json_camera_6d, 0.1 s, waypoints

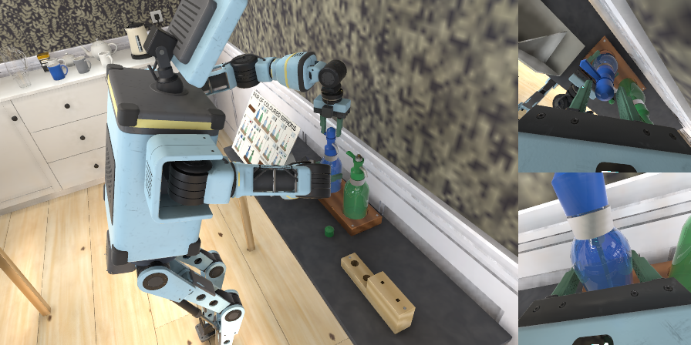R 273 -10 1336, 92 -21 33, 39 53 -75, 83. L 249 -143 1231, 10 78 62, 84 26 -47, 44. Base. Camera 941, -11 -79 -61
{"right": {"position": [0.273, -0.010, 1.336], "rotation": [0.019, -0.825, -0.565, 0.393, 0.526, -0.754], "gripper": 0.083}, "left": {"position": [0.249, -0.143, 1.231], "rotation": [0.529, -0.569, 0.630, 0.842, 0.262, -0.471], "gripper": 0.044}, "base": [0.000, 0.000, 0.000]}

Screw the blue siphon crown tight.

{"right": {"position": [0.274, -0.010, 1.336], "rotation": [0.018, -0.824, -0.566, 0.386, 0.528, -0.757], "gripper": 0.073}, "left": {"position": [0.249, -0.143, 1.231], "rotation": [0.341, -0.614, 0.711, 0.934, 0.137, -0.330], "gripper": 0.044}, "base": [0.001, 0.000, 0.000]}
